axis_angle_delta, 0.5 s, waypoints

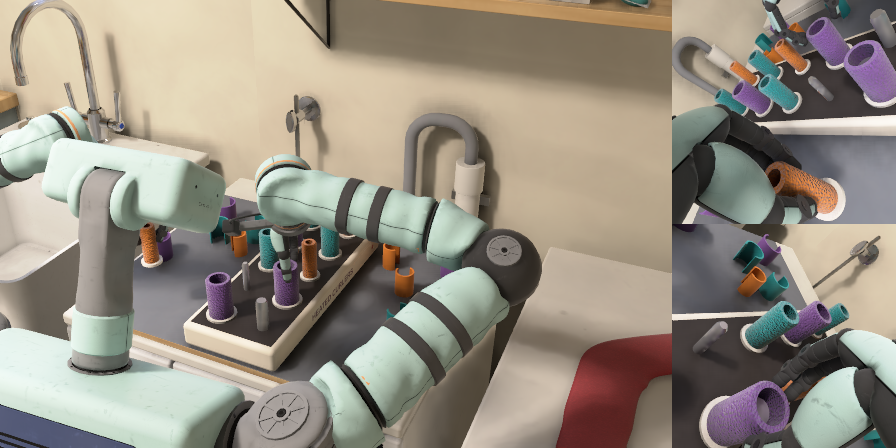R 485 -64 970, 0 -3 -100, 92 39 -1, 40, tips 13 12 105, 18 65 105, 3 64 106. L 445 150 998, 0 1 -100, -71 71 1, 18, tips 13 -23 105, 18 -53 105, 4 -53 105. Base. Camera -369 -474 1591, 81 31 -50, 36 -93 -1

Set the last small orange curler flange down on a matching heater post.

right position: -3.8 -8.2 3.2; rotation: 0.05 0.03 1.00 17.7; gripper: 4.2; thumb: 0.0 0.1 0.0; index: 0.0 0.1 0.0; middle: 0.0 0.3 0.0
left position: 3.6 -10.8 1.1; rotation: -0.03 -0.04 1.00 12.1; gripper: 0.3; thumb: 0.2 -0.9 -0.2; index: 0.0 0.7 -0.2; middle: 0.0 0.1 0.0
base: 0.0 0.0 0.0
